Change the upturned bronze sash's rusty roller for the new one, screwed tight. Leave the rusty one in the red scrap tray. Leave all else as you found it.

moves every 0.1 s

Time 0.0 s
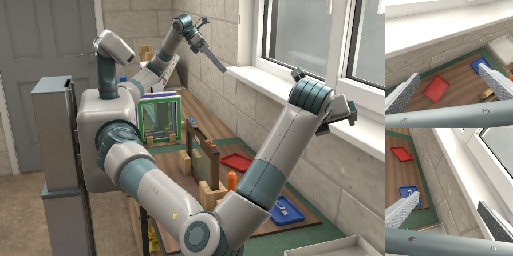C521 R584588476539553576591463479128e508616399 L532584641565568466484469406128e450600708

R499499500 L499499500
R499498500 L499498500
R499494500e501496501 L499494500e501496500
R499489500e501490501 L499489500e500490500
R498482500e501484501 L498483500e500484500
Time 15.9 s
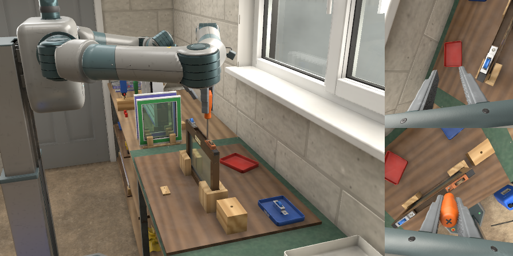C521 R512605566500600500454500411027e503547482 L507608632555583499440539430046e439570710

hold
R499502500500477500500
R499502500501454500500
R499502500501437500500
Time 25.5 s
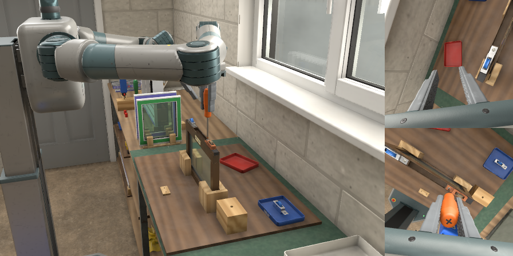C521 R512604566499600501557501418027e503545482 L507609633555584499440539430046e439570710

R499499500500568500500e500496501
R499499500499568500500
R499499500499568500500
R499500501500565500500
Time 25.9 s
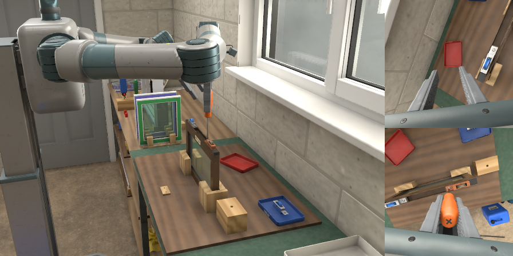C521 R513604566500600500477500403027e503543482 L507609633555584499440539430046e439570710

R498503500500553500500
R498505500500537500500
R498504500500520500500
R499503500500509500500
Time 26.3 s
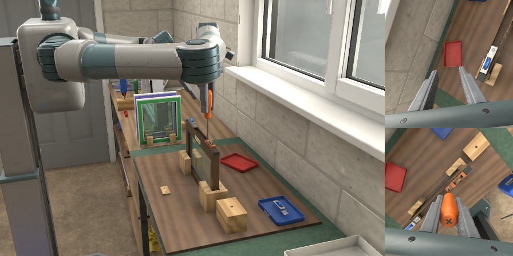C521 R512605566500600500438500421027e503544482 L507608632555583499440539430046e439570710

hold
hold
hold
R499502500500476500500e501501502
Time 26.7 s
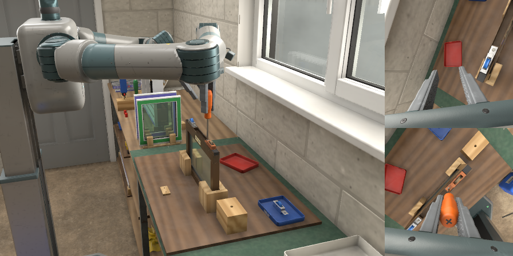C521 R512605566500600500438500421027e503544482 L507609633555584499440539430046e439570710

R499502500500453500500
R499502500500436500500
R498502500501432500500
R499502500501431500500e500504500
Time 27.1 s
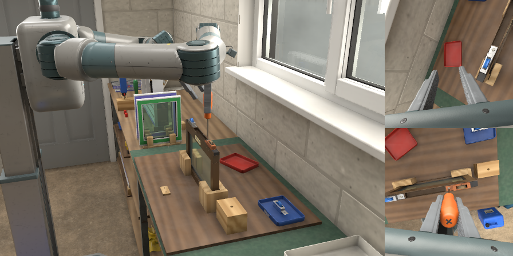C521 R512605566499600500507500400027e503544482 L507609632555584499440539430046e439570710

R499502500501431500500
R499502500501431500500
R498502500500431500500
R498502500500431500500
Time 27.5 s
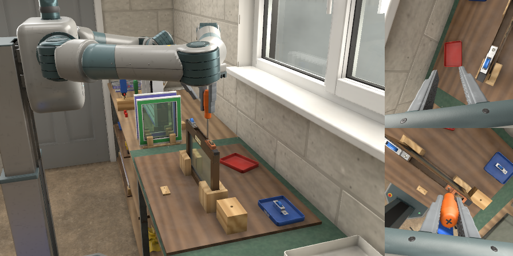C521 R512605566499600500578500438027e503545482 L507609633555583499440539430046e439570710

R498502500500430500500e501503502
R499502500501430500500
R499502500501430500500
R499502500500431501500
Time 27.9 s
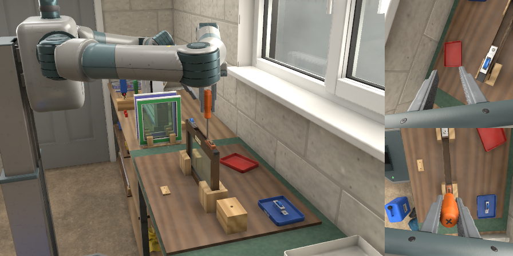C521 R512605566500600500599500517027e503546482 L507609632555584499440539430046e439570710

R499502500500431500500
R499502500500431500500e500503501
R499502500500431500500
R499502500500431500500
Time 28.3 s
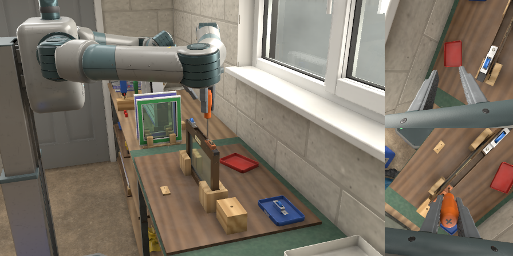C521 R512605566500600499554501584027e503547483 L507609633555583499440539430046e439570710

R499502500500431500500
R499502500500430500500
R499502500500430500500e500502500
R499502500500430500500
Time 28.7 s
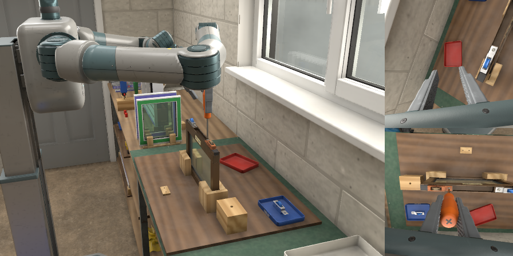C521 R512605566500600499473501596027e503548483 L507609633555583499440539430046e439570710

R499501500500434500500
R499497500500451500500
R499493500500475500500
R499492500500511500500
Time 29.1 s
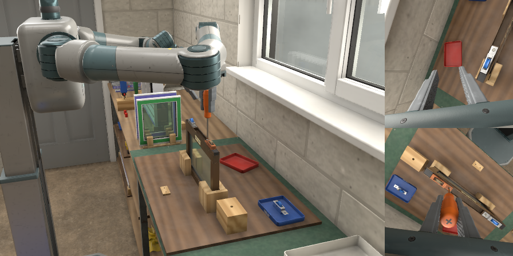C521 R513604566500600500430500571027e503548483 L507609633555584499440539430046e439570710

R498494500500541500500
R498497500500559500500e500495500
R498499500500566500500
R499499500500568500500
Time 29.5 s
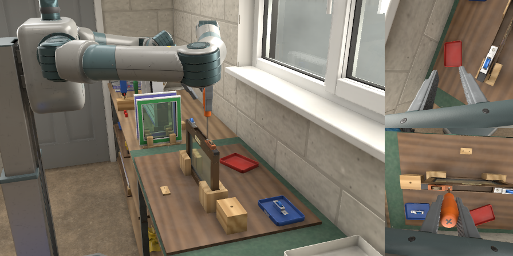C521 R512603566500600499492501600027e503546483 L507609633555583499440539430046e439570710

R499499500500568500500
R499500500500568500500
R498500500500568500500
R498500500500568500500e500497500
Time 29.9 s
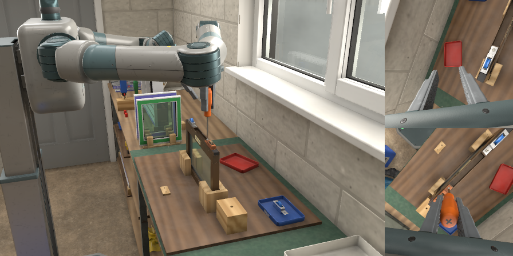C521 R512603566499600500569501573027e503546483 L507609633555584499440539430046e439570710

R498499500500568500500
R499499500500568499500
R499500500500568499500
R499500500500567500500
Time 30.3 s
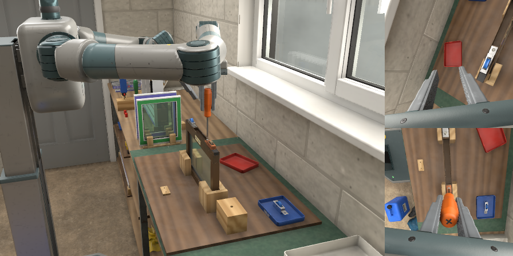C521 R512604566500600500600500498027e503545482 L507609632555584499440539430046e439570710

R499499500500568500500e500497500
R499499500500568500500
R499499500500568500500
R498499500500568500500e500496501
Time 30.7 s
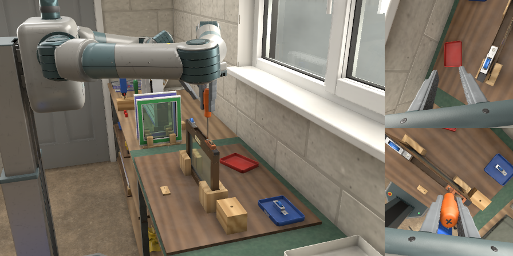C521 R512604566499600500565501424027e503544482 L507609633555584499440539430046e439570710

R498499500500568500500
R499499500499568500500
R499500500499568500500
R499500500500568500500
